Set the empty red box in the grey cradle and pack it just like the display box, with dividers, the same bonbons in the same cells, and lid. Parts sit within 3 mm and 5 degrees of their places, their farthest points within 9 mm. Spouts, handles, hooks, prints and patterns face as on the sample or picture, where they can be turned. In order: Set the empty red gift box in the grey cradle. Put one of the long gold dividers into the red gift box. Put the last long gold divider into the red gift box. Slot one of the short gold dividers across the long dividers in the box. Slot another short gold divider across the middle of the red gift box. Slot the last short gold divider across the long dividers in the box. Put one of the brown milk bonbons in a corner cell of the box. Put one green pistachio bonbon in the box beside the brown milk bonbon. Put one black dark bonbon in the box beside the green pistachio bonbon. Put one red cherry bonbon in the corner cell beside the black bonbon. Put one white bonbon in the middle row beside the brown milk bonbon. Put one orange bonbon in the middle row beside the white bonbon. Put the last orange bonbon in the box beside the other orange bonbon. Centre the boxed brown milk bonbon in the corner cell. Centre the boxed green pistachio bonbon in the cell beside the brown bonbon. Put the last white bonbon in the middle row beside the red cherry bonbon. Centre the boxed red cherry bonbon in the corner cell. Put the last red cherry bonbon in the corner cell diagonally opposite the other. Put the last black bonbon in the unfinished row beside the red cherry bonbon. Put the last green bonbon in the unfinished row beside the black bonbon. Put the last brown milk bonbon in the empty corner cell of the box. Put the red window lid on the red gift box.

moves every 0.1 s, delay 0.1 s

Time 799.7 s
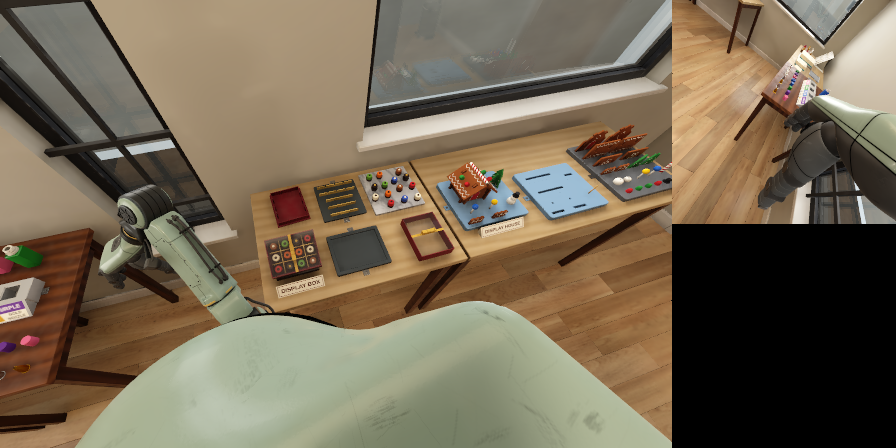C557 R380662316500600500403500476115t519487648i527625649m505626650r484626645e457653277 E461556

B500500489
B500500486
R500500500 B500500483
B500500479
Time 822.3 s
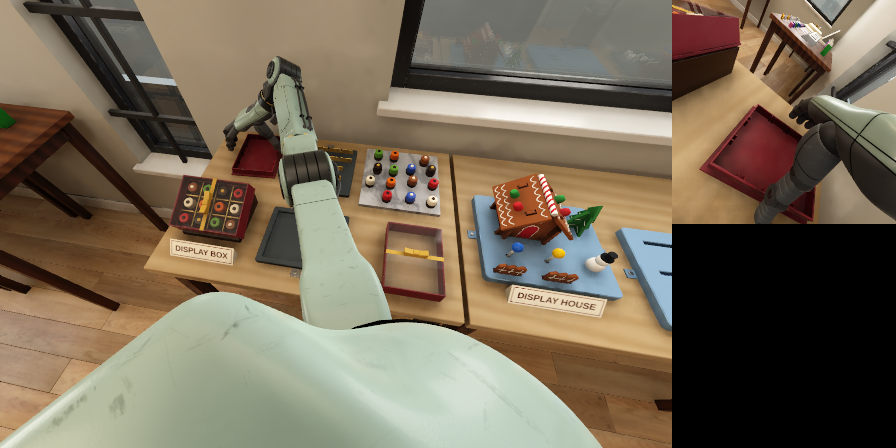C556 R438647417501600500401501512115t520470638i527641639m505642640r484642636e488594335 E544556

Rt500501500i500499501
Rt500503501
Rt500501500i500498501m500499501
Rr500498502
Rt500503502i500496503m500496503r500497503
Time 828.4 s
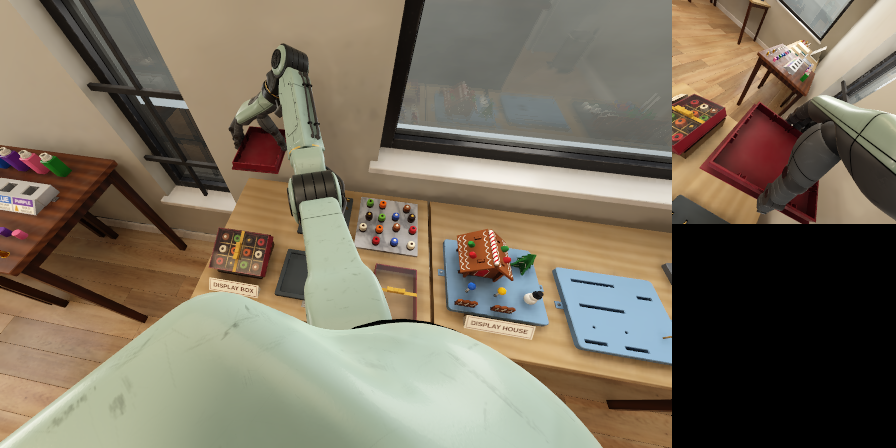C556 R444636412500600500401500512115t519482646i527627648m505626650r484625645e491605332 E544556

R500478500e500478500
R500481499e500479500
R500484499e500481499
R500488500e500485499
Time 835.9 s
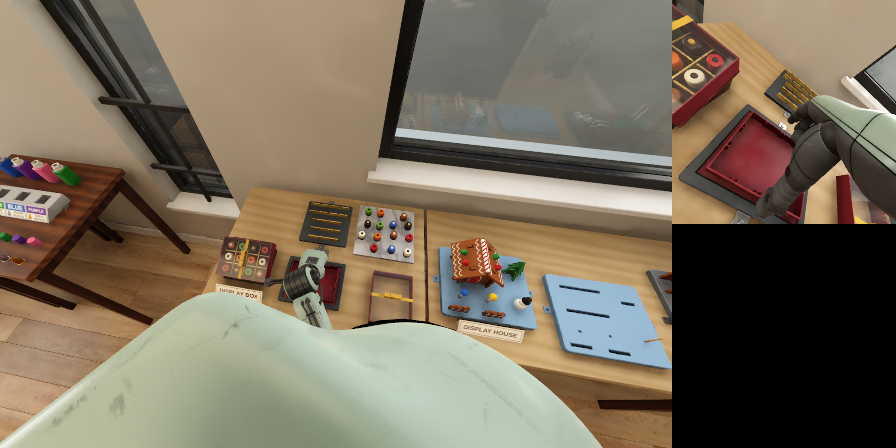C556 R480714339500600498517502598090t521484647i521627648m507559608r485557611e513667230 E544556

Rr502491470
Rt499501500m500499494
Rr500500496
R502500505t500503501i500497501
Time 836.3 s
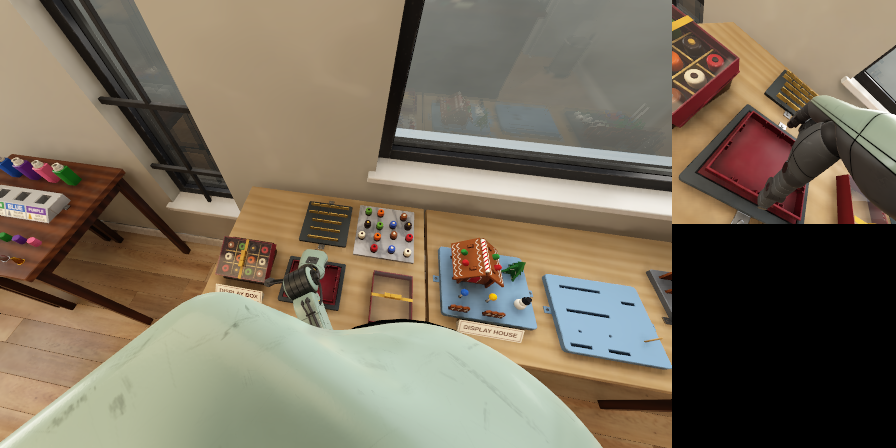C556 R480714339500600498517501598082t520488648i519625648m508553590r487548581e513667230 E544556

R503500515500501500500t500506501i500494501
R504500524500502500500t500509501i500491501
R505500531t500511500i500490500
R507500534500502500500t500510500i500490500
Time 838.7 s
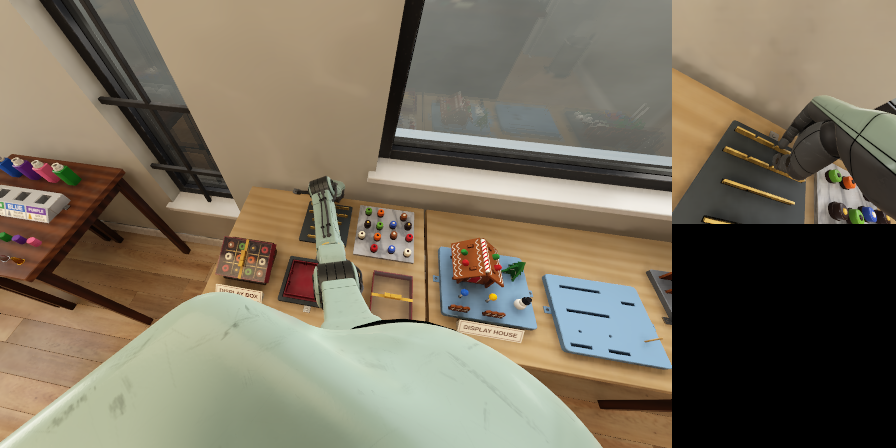C557 R496717419500600499532501595000t520544647i522567648m508553587r487549577e501641307 E544556

Rt499494502i498508502m500500503r500499504
R500501500i498510503m500500503
Rr500500504
Rt500497501m500500502
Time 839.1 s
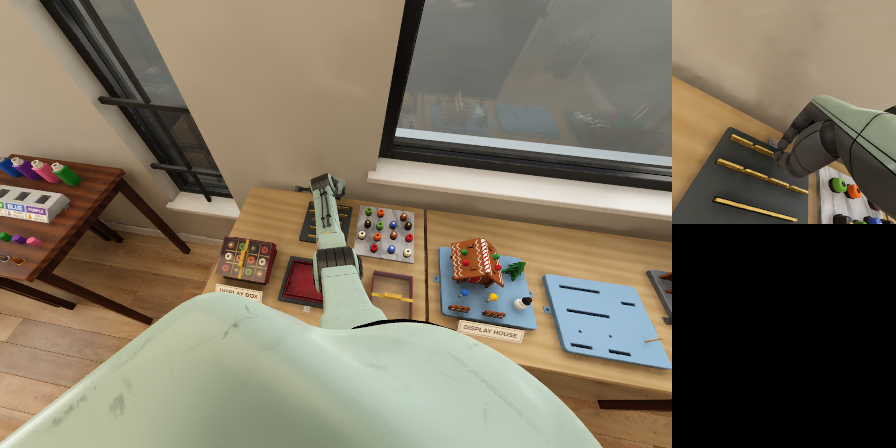C556 R496719422500600499533501594002t519541648i521572650m508553588r487548580e501639309 E544556

R499502500
R499506499
R499508499501500500500
R500509499
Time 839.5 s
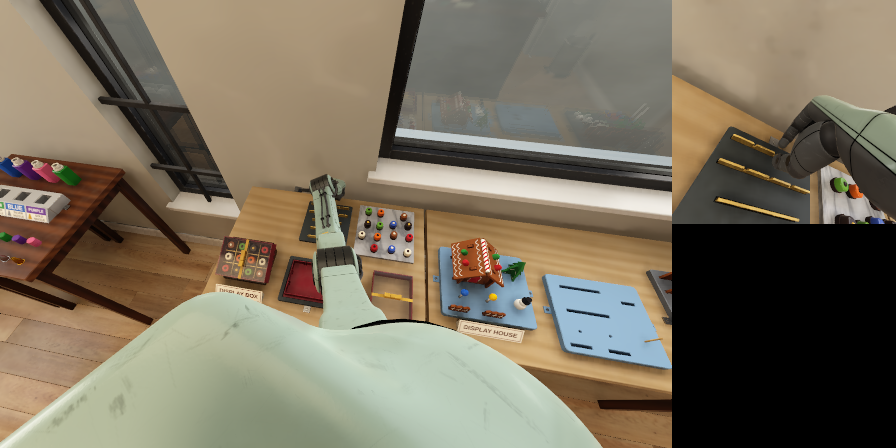C556 R496721421500600500533500594005t519539649i521573650m508552590r487548580e501639309 E544556

R500507500
hold
hold
hold
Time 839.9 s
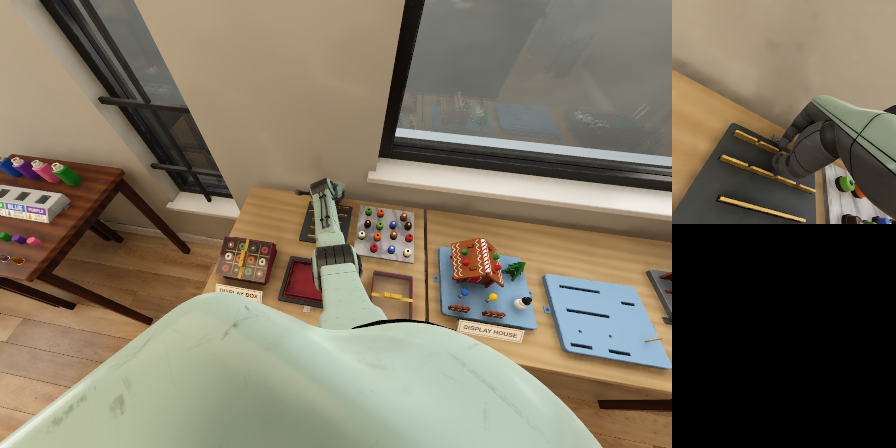C556 R496723422500600500533500594005t519539649i521573650m508552590r487548580e500638310 E544556

hold
Rt500505500i500496500
Rt500506500i501495500
Rt500506500i501494500
Rt500505500i501494500
Rt500505500i501494500
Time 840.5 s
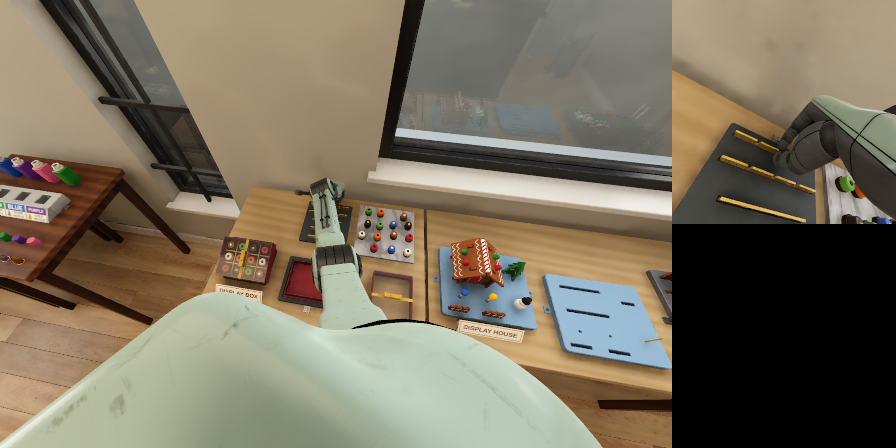C556 R496723422500600500533500594000t520546649i522567651m508552590r487548580e500638310 E544556

Rt500502500i500496500
R500495499t500505498i500495498m500500499r500500499
R500486498t501508497i501492497m500499496r500500496
R499482492
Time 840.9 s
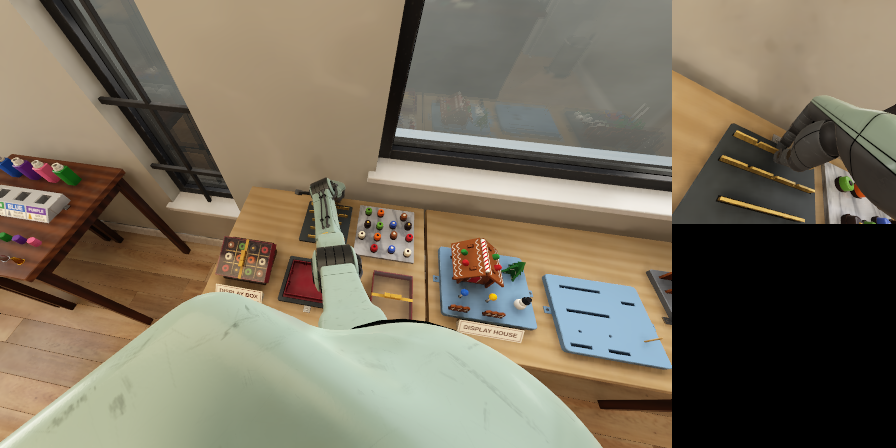C557 R496720421500600500533500594000t519547649i522565651m508552588r487548578e501640308 E544556

R497486481t501509497i502492497m500500496r500500496
R495491473m500500496r500500497
R494494468i501492497m500500496r500500497
R493496462m500500496r500500497
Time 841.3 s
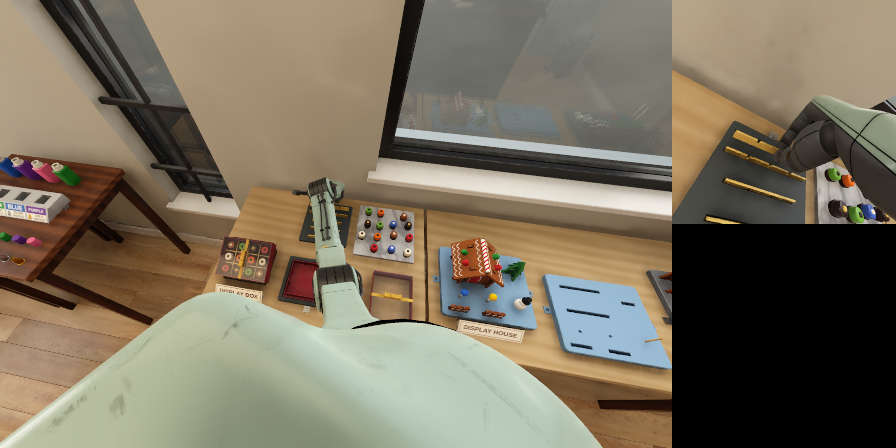C556 R494715413500600501533499594000t520548648i523565650m508552584r487548574e501650296 E544556

R493498457m500500496r500501497
R492498453
R491499450m500500497r500501497
R492500449
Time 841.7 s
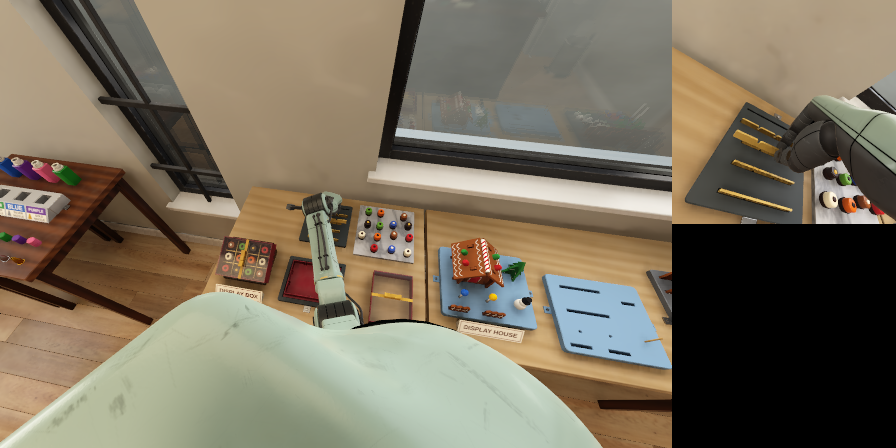C556 R491714394500600501533499594000t519548648i522565650m508552579r487549571e502660276 E544556

R491500450m500501498r500501498
R491500450500501500500
R491501449m500502498r499502499
R492501449
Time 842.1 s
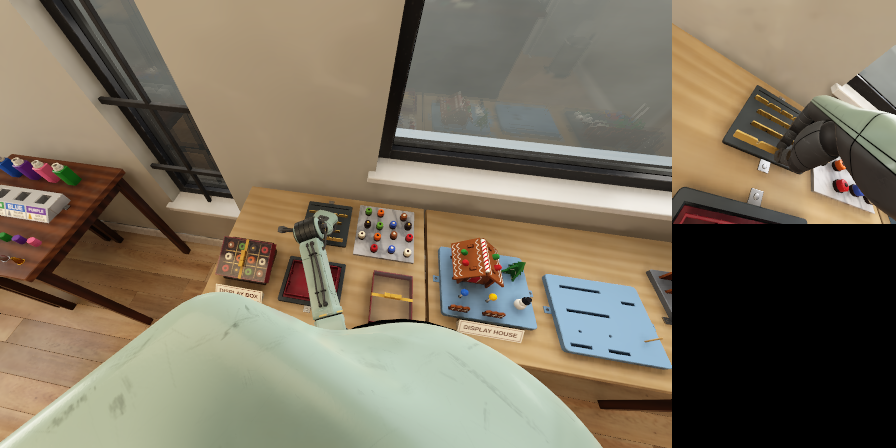C557 R487713372500600502534498594000t519548648i522565650m508553577r487550568e504666255 E544556

R492501450
R491501451
R492502454
R494505467
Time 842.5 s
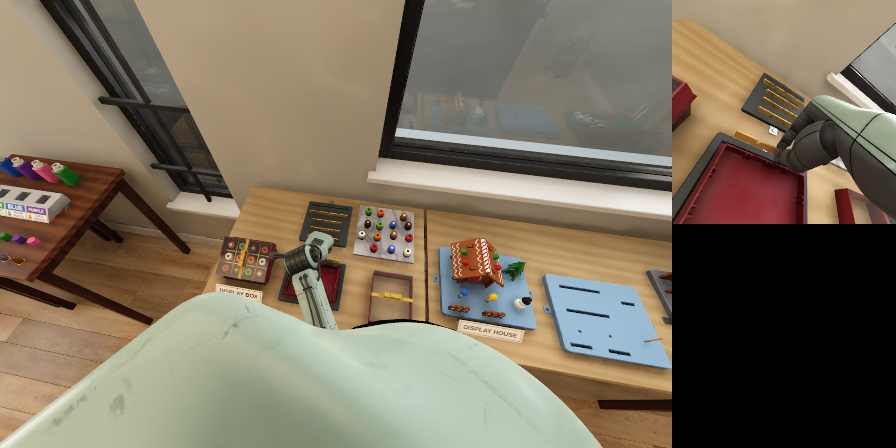C556 R483713350500600502534498594000t519548648i522565650m508554576r486552568e510667238 E544556

R496507481
R498505492
hold
R500501500
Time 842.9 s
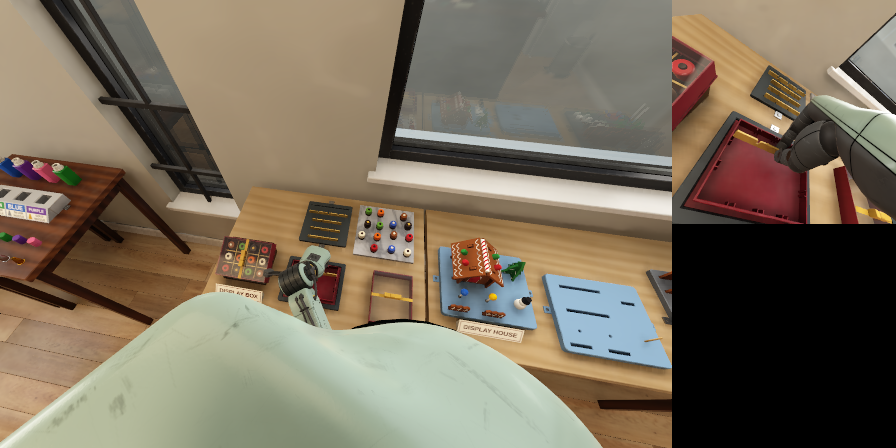C556 R482715343500600502534498594000t519548648i522565650m508554576r486552568e512667234 E544556

hold
hold
hold
R500501499503499498500
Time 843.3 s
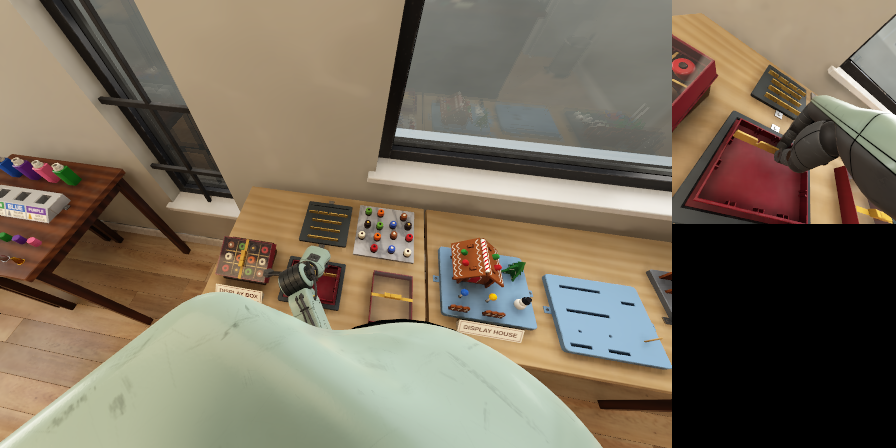C556 R482715343500600501534499594000t519548648i522565650m508554576r486552568e511667234 E544556

R499502498506499497500
R499504498
R500506500
R501507501
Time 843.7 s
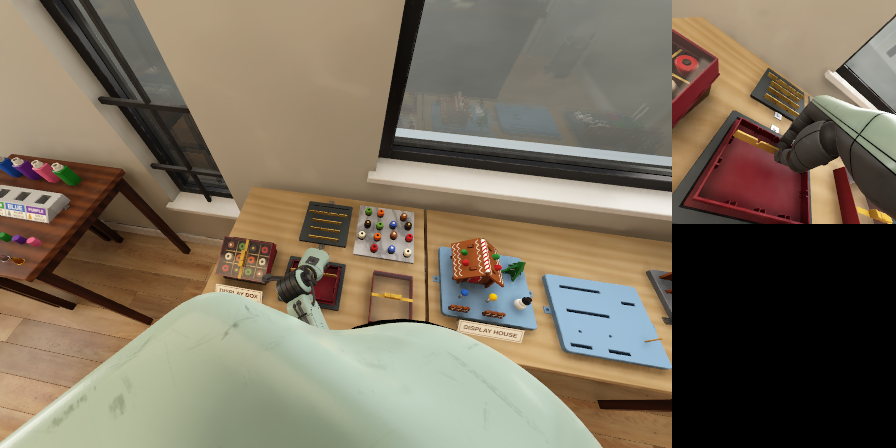C556 R482717343503600507533493594000t519548648i522565650m508554576r486552568e513667232 E544556

R500506501
hold
hold
hold
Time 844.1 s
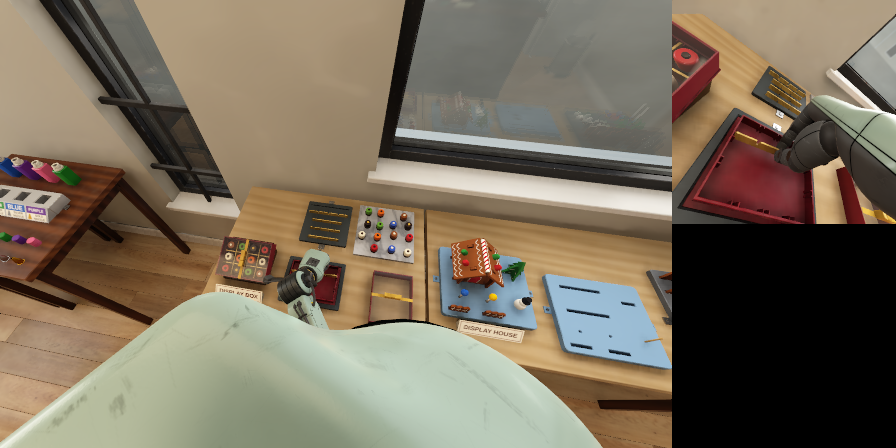C556 R482719343503600507533493594000t519548648i522565650m508554576r486552568e513667232 E544556

R499500500
hold
R499503500
R499507500
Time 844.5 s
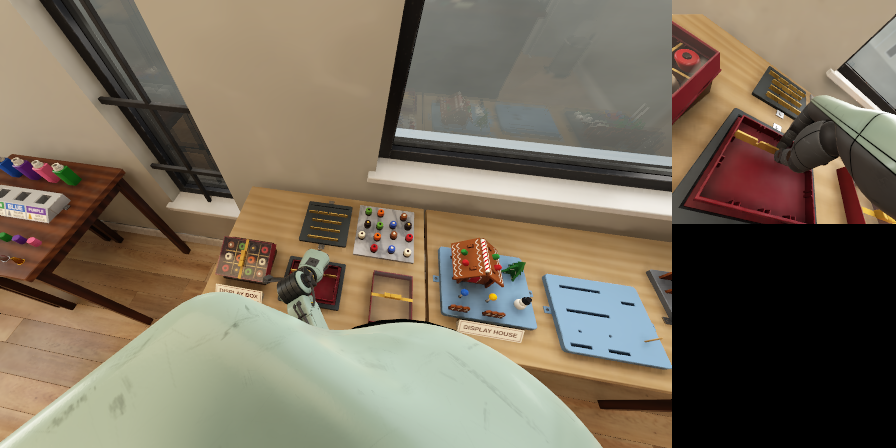C556 R481719343503600507533493594000t519548648i522565650m508554576r486552568e513667232 E544556

R500508500
R500507500
R500505500
R500502500501500500500
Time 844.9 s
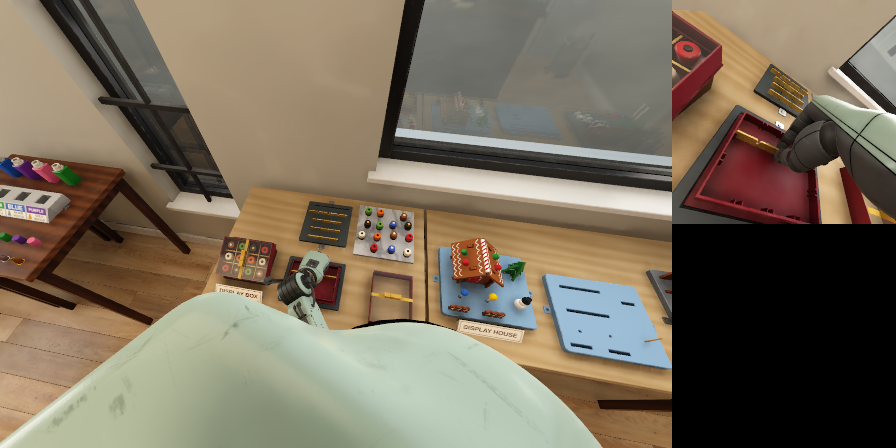C556 R481722343503600507533493594000t519548648i522565650m508554576r486552568e513667232 E544556

hold
hold
R500500500t501505499i501493498
Rt500502499i500498499
R500500500t500500499i500501500
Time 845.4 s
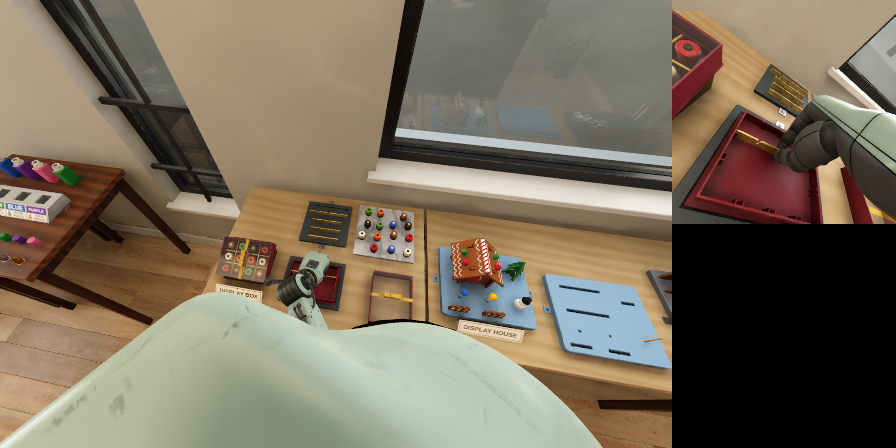C556 R481722343503600507533492594000t519548649i522565650m508554576r486552568e513667232 E544556

R500499500t500499500
Ri500501500
R500497500t500499500
R500491500t500497500i499503500
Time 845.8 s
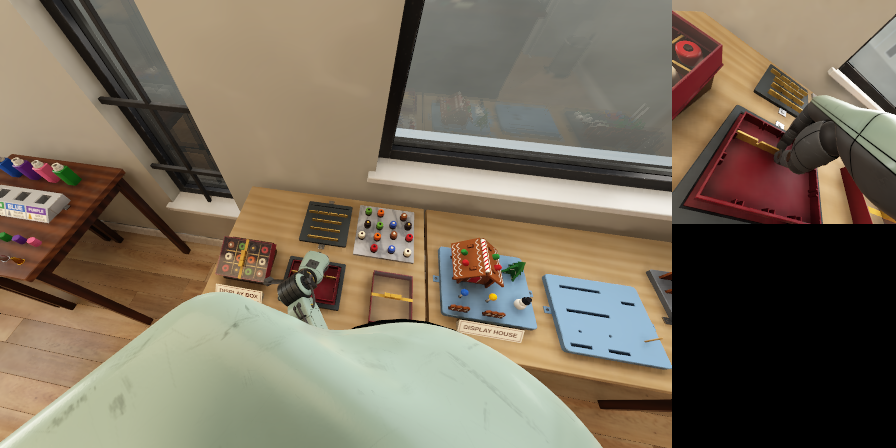C556 R481721343503600507533492594000t519546648i522567650m508554576r486552568e513667232 E544556

R500483501t500493500i499506500m500498503r500499503
R502474511499500500500i499506500m500499505r500499506
R504470522m500499509r500499506
R507476536499500500500m500501506r500499506
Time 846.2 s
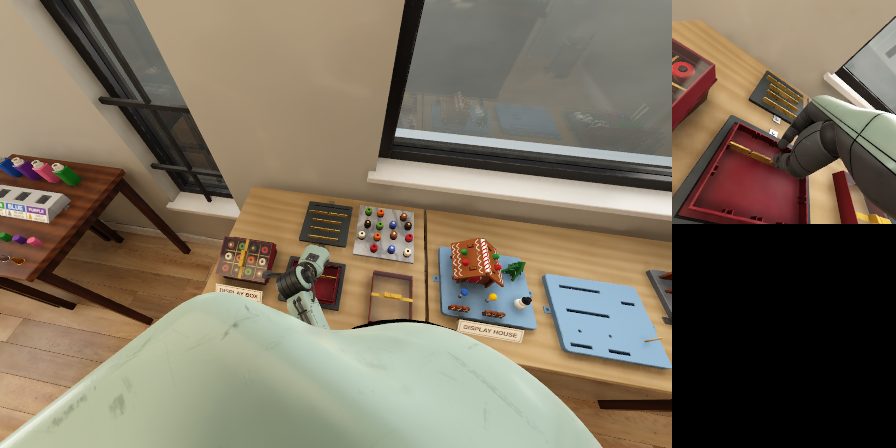C556 R482711348503600507533493594004t519540649i521573650m508553581r486550573e511667236 E544556

R508487545498500500500m500500503r501499505
R509494550m500500503r501498505
R509496550499500501500m500500503
R510498550499500501500
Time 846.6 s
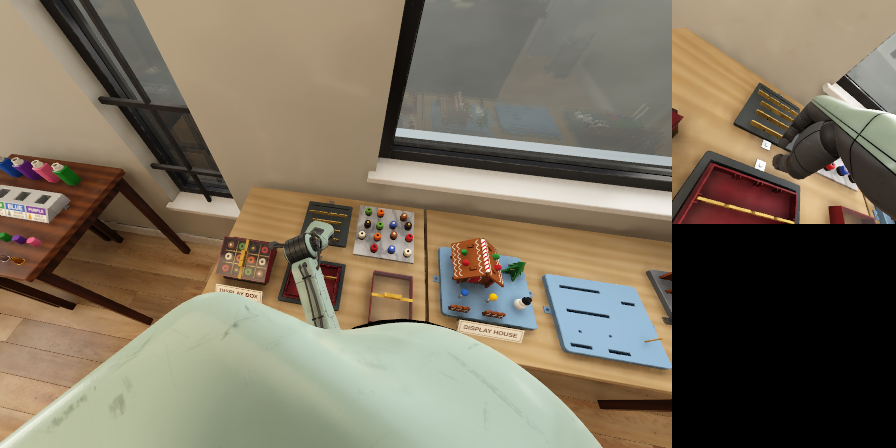C557 R486707368502600504533496594005t519539648i521573650m508553586r487548579e504666254 E544556

R510499550m500500502
R509500550499500500500m500500502
R508502550
R509504550500501500500m500500502
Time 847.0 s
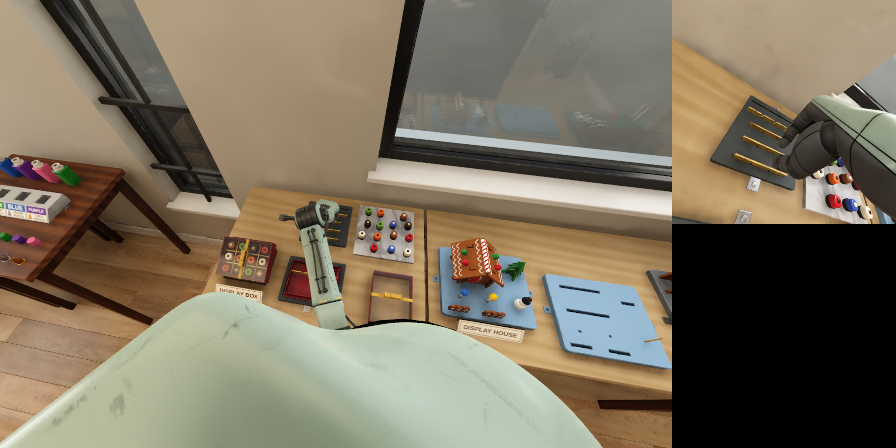C556 R490707390501600501532499595005t519539648i521573650m508553589r487548579e502660275 E544556

R509506548500501501500
R507511543500500501500
R507517536500500500500
R504521523500500500500
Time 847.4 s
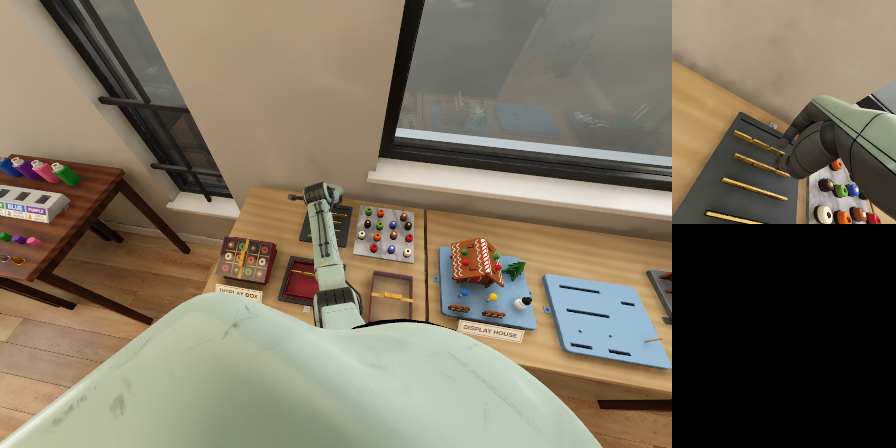C556 R494712409500600499533501594005t519539648i521573650m508553590r487548579e501651294 E544556

R501521510
R500515501
hold
R499501499
